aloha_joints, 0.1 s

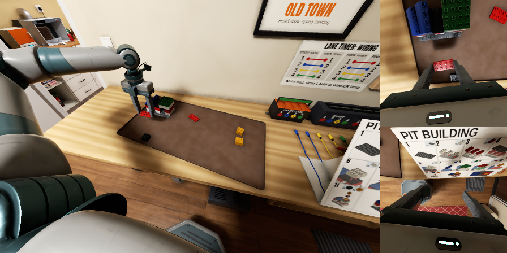R joints -6 119 23 118 -58 89 -144, 416 -436 253, 0 0 -100, 0 -100 0, 128. L joints 121 70 -119 115 100 -87 47, 498 432 89, -1 0 -100, 9 -100 0, 63. Torso joints 652. Base. Head 23 46. Camera 128 32 499, 64 27 -72, 39 -92 0
[2.116, 1.227, -2.071, 2.006, 1.744, -1.515, 0.819, 0.49, -0.104, 2.069, 0.400, 2.066, -1.007, 1.559, -2.522, 1.00, 0.652, 0.000, 0.000, 0.000, 0.403, 0.794]

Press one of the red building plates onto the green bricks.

[2.102, 1.050, -2.058, 1.803, 1.815, -1.497, 0.751, 0.41, -0.102, 2.068, 0.399, 2.067, -1.007, 1.560, -2.522, 1.00, 0.652, 0.000, 0.000, 0.000, 0.402, 0.795]
